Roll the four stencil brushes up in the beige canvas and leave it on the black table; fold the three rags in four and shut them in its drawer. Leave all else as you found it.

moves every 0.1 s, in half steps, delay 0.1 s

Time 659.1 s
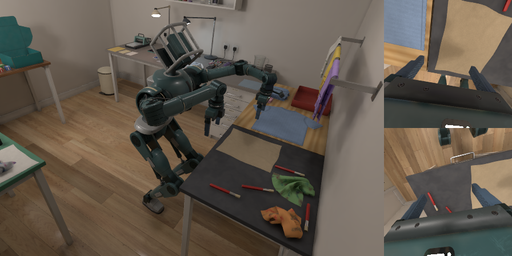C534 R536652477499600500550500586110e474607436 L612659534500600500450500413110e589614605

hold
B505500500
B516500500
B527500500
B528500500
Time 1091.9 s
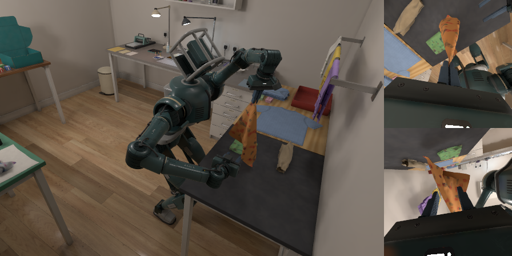C534 R561666447550521584414499551044e461636408 L581611479495598516404500471002e573581541

L500500500500468500500
L500500500500468500500e509504504
L500500500500466500500
L500500500501466498500e516506504
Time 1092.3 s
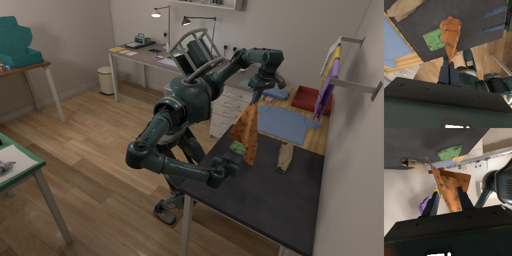C534 R561666447550521584414499551044e461636408 L581611479490598515415499448002e574581541

L500500500501466498500
L500500500500466500500
L500500500500466500500
L500500500500466500500
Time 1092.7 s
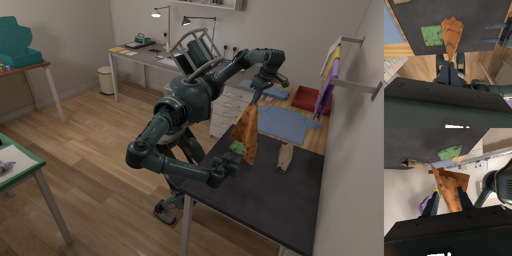C534 R561666447550521584414499551044e461635408 L581611479488598513429500430002e577581543

L500500500498468499500e510502510
L500500500498468499500
L500500500500466500500
L500498500500466500500
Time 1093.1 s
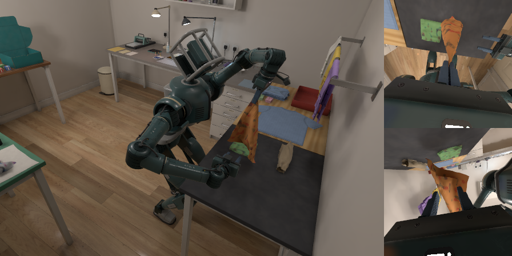C534 R561666447550521584414499551044e461636408 L581611479485598508451500413002e578581545

L500500500500466500500
L500500500500466500500e511498513
L500500500500466500500
L500500500500466500500
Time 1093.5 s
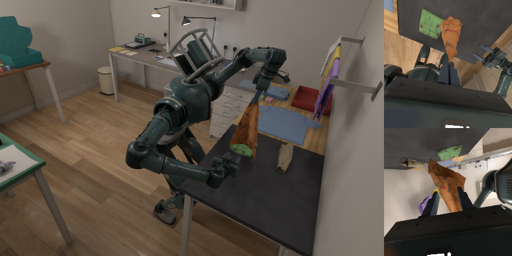C534 R561666447550521584414500551044e461635408 L581611479483598505472500404002e580581547

L500500500500468500500e508500513
L500500500500468500500
L502500501500466500500e509500514
L500500500500466500500e512502514
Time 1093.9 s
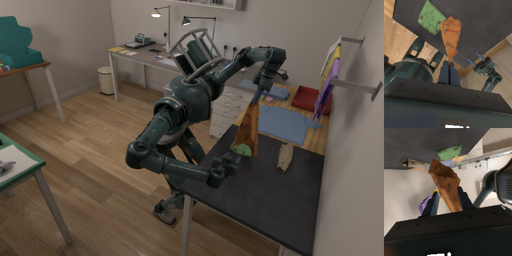C534 R561666447550521584414499551044e461636408 L581611479482598500501500400002e582580550

L500500500500468500500
L500500500500470500500e506500512
L500498500498472499500
L500500500500478500500
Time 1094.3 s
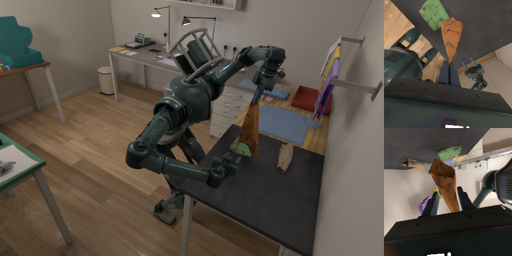C534 R561666447550521584414499551044e461636408 L581611479483598495524500403002e583580553

L500500500500484500500
L500500500
hold
hold
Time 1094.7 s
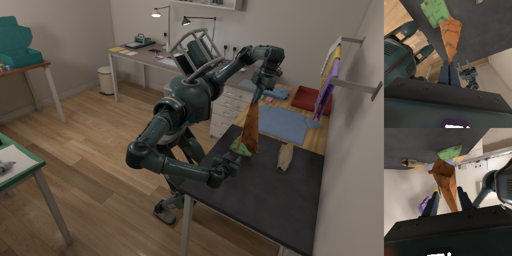C534 R561666447550521584414499551044e461636408 L581611479483598494531500405002e583580554

hold
hold
hold
R503500507500498500490
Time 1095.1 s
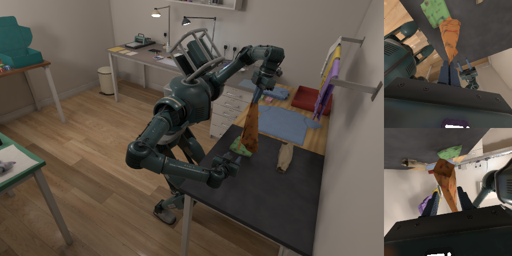C534 R561666447550521584414499551044e461636408 L581611479483598494530500405002e583580554

R507500515
R509500521
R510500524
R511500525
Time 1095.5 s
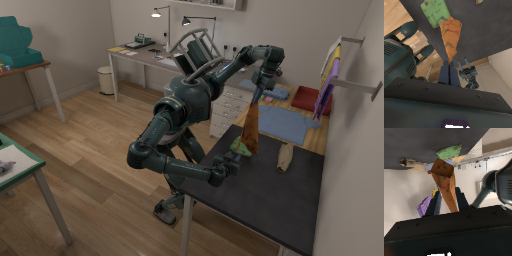C534 R562666450549521585414499550034e463635408 L581611479483598494530500405002e583580554

R511500525500500500496
R511500525
R513502527498500499500
R513502527
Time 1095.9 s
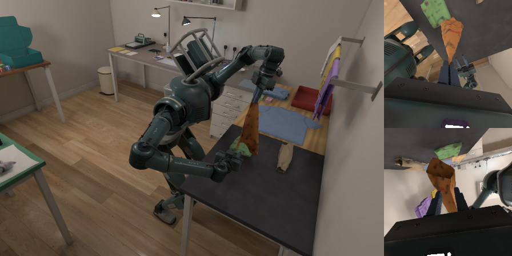C534 R565666456549521585414500550030e466635407 L581611479483598494530500405002e583580554

R514500525
R515500523e520490497
R514502522
R512502521
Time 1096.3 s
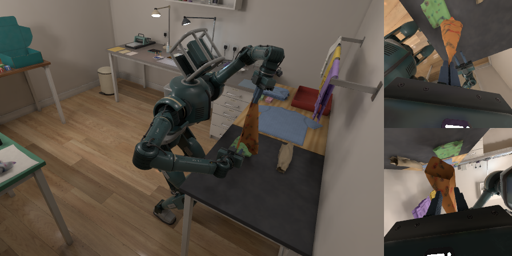C534 R568666461549521585414500550030e470633406 L581611479483598494530500405002e583580554

R510504520
R508502516
R507500510
R504500505
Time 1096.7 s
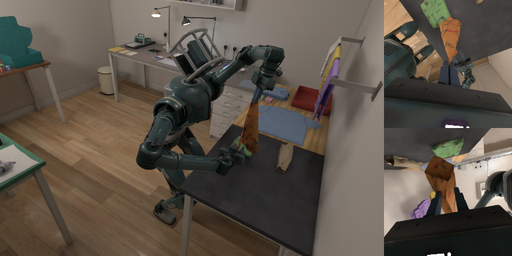C534 R570666465549521584414500550030e472633406 L581611479483598494530500405002e583580554

hold
hold
R500500500500500500488
hold
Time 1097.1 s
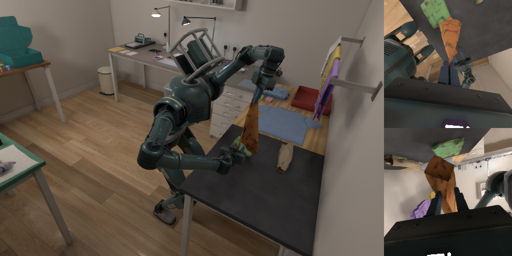C534 R571666466549521584414500550027e473633406 L581611479483598494530500405002e583580554

hold
hold
R500500500500500500482
hold
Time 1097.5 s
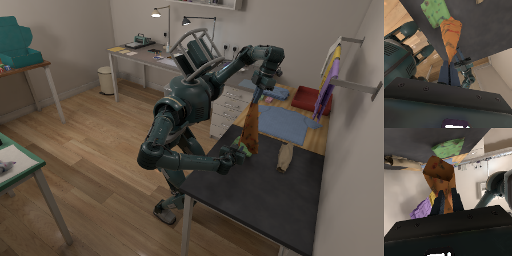C534 R571666466549521584414500550014e473633406 L581611479483598494530500405002e583580554

hold
hold
hold
hold
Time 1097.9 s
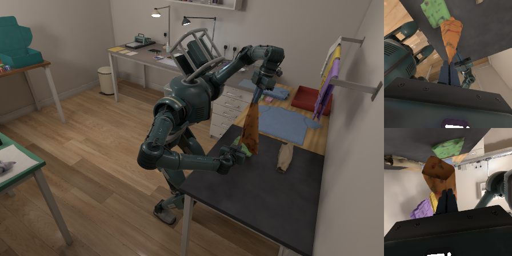C534 R571666466549521584414500550002e473633406 L581611479483598494530500405002e583580554

hold
hold
hold
hold
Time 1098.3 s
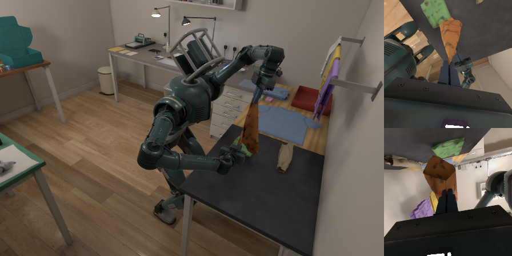C534 R571666466549521584414500550002e473633406 L581611479483598494530500405002e583580554

hold
hold
hold
R494494491495500504500 L499500502500494503500
R487490481490500507500 L499500502498488506500e516508509
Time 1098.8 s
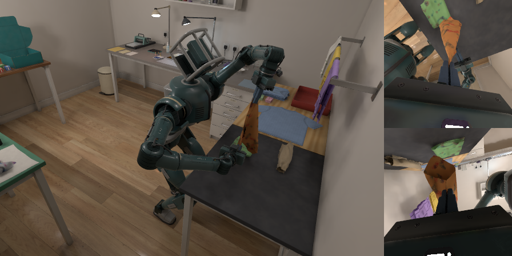C534 R571666466549522584414500550002e472633406 L581611479483598494531500405002e583580554

R480486473483500510500 L496502505496484509500
R475482470478500514500 L494504505493482513500e531516522
R473478469477500515500 L491506506493480513500e535520523
R473478469478500514500 L493506507493480513500e530514527
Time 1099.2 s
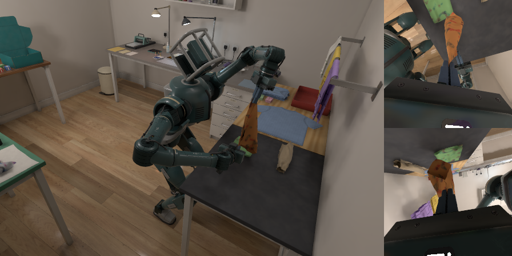C534 R566663459547537580414500550002e466629408 L580612480476596488542500409002e590583558

R471478469478500514500 L491508506493480513500e526512529
R469476471478500514500 L488510506493480513500
R472476470478500514500 L485512507493480513500
R471474472478500514500 L483514507492480511500
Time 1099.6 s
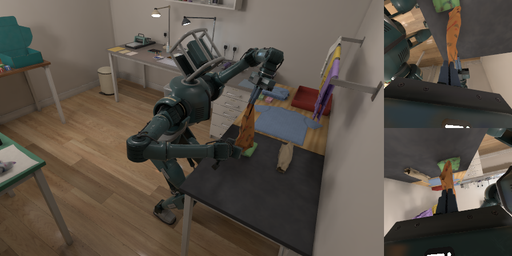C534 R560657453542554572414500551002e461627409 L578614482470593480556500417002e594585565

R469474475479500512500 L479518509490480510500
R468472477480500510500 L477520511490480510500
R468472477482500512500 L475522511490482510500
R466472478482500512500 L473524510491482513500
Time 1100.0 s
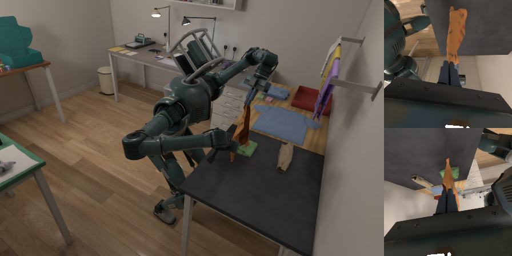C534 R553652447537569562414500551002e458626410 L573618484466589468568499426002e597586575

R464472482479498512500 L473526510492482511500
R463474483479498512500 L473528513491484509500
R463474486478500514500e496480505 L473528513491484506500
R461474489478500514500e495476506 L475526511494486505500
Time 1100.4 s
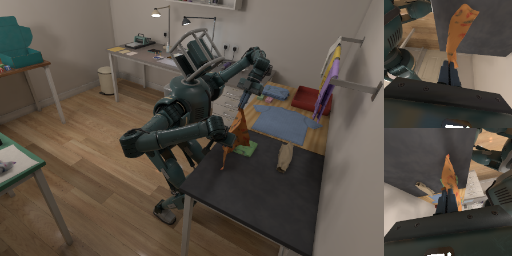C534 R544645442529582549414500551002e457624411 L566625486465583457577500437002e599587583

R459476495477500515500e496482505 L475526511494488505500
R457482498477500515500 L472528512495488504500
R454482502477500515500 L473528513495490504500
R455482505478500514500 L475526511495490504500e492490521
